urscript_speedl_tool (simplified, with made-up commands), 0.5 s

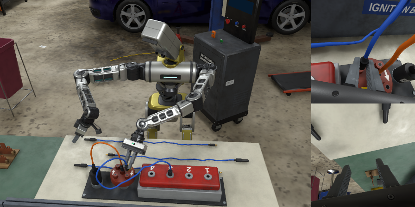R -457 1038 1134, -56 83 4, -7 0 -100, 52. L -151 1008 895, -34 61 -71, -90 -1 43, 14. Base. Camera 1185, -1 58 81, 100 2 0

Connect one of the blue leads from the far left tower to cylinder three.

right: speedl(in_tool([0.000, 0.000, 0.000, 0.00, 0.00, 0.00]), a=5)
right: rq_move(136)
left: speedl(in_tool([-0.012, -0.002, 0.021, -0.02, 0.14, -0.01]), a=5)
left: rq_move(254)
set_base([0.000, 0.000, 0.000])
